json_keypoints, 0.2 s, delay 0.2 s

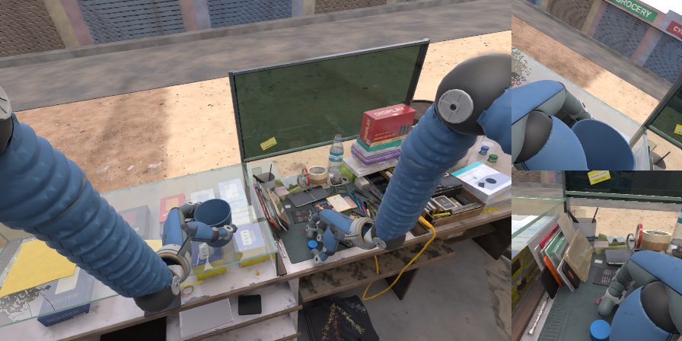R 732 -117 7, 11 46 -88, 98 -19 3, 26, tips 30 39 176, 30 112 178, 11 70 120, -19 64 107. L 772 187 212, 48 -70 -53, -83 -56 0, 97, tips 27 -14 198, 37 -136 200, 7 -137 200, -22 -133 193. Camera 205 153 806, 78 -14 -61, -24 -97 -8
{"right": {"points": [718.7, -172.3, 112.4, 709.5, -113.1, 5.9, 755.1, -121.7, 7.3], "thumb": [29.6, 38.5, 175.7], "index": [30.5, 112.0, 177.9], "middle": [10.5, 69.5, 119.9], "ring": [-18.5, 64.3, 106.7]}, "left": {"points": [714.5, 271.1, 275.4, 723.2, 154.1, 211.8, 820.1, 219.6, 212.0], "thumb": [26.6, -13.9, 197.8], "index": [36.5, -136.2, 199.9], "middle": [6.9, -137.3, 199.5], "ring": [-21.5, -132.7, 193.4]}}

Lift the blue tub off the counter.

{"right": {"points": [718.6, -172.1, 112.0, 712.6, -113.5, 5.6, 751.9, -121.0, 6.8], "thumb": [29.6, 42.5, 175.7], "index": [30.5, 107.1, 177.9], "middle": [10.6, 69.6, 120.0], "ring": [-18.6, 64.3, 106.9]}, "left": {"points": [714.4, 271.0, 275.6, 730.6, 159.1, 211.9, 812.5, 214.5, 212.1], "thumb": [26.6, -27.3, 197.8], "index": [36.5, -130.9, 199.9], "middle": [7.2, -133.3, 199.5], "ring": [-21.5, -130.2, 193.5]}}
